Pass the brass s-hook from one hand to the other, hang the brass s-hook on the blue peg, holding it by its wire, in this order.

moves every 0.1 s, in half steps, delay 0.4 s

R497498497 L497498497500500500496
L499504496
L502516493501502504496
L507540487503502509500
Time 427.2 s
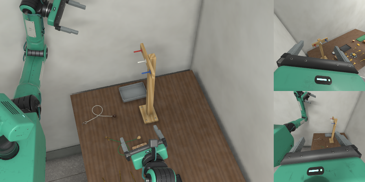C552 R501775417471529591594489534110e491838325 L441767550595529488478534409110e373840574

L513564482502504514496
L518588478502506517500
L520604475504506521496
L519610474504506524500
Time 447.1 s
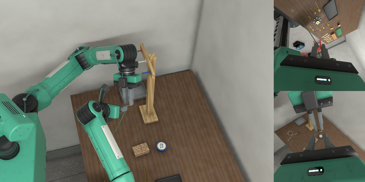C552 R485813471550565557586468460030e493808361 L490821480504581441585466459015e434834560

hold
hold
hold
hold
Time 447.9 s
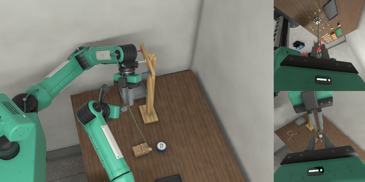C552 R485813471550565557586468460030e493808361 L490821480504581441585466459015e434834560

hold
R503500500499500499497
R507502504500502497500
R512506510500502497497
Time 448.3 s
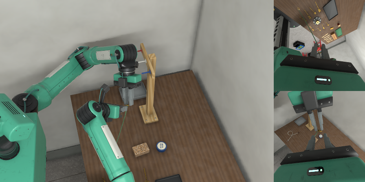C552 R485813471550565557586468460030e493808361 L490821480504581441585466459015e434834560

R515510516502504496500
R517510515
R512510513
R507508507 L497498497
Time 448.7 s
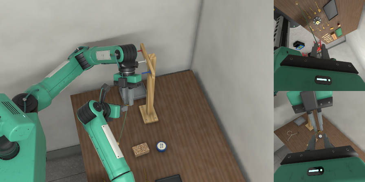C552 R486813472552565556585467459024e493808362 L490821480504581441585466459015e434834560

R503506503
hold
R499498499
R499498499500500500497
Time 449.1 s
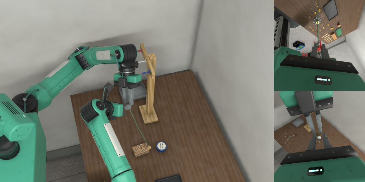C552 R490816476553564556584466458024e493809363 L490821480504581441585466459015e434834560

hold
R497498497500500500497
hold
R497496497501500499497
